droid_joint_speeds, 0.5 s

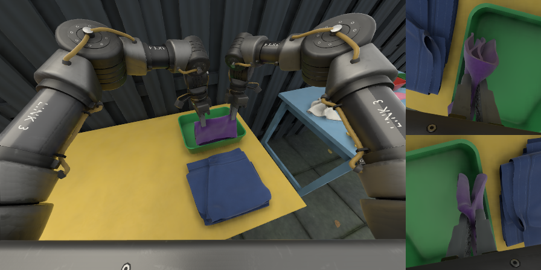R joints 108 5 -124 62 -73 40 37, 608 -140 985, -16 4 -99, -94 -30 14, 8. L joints 106 -2 -111 70 -70 30 92, 565 -1 986, -10 -13 -99, 94 30 -14, 8. Torso joints 725. Base. Camera 127 -1 1417, 65 0 -76, 0 -100 0

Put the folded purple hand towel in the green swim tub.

[-0.08, -0.01, -0.02, -0.03, 0.02, -0.03, 0.00, 1.00, -0.09, 0.01, -0.01, 0.00, 0.04, -0.05, -0.01, 0.96, 0.000, 0.000, 0.000, 0.000]
